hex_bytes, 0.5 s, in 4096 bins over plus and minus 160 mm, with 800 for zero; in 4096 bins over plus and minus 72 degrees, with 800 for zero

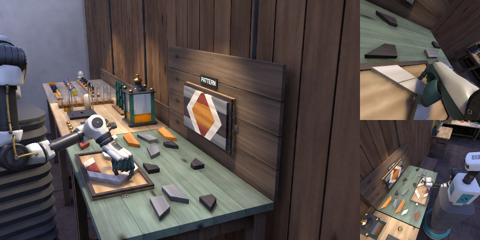R -227 586 1310, 2 100 -1, 93 -2 -37, 28, tips 15 16 125, 15 74 126, 7 44 63, -10 42 56, -22 42 50. Base. Camera 622, 0 27 96, 100 1 0

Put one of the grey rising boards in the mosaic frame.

79FA7B7018028096E68D37FF7CC8018008628008007F786C8017E884680C7DB869800800800
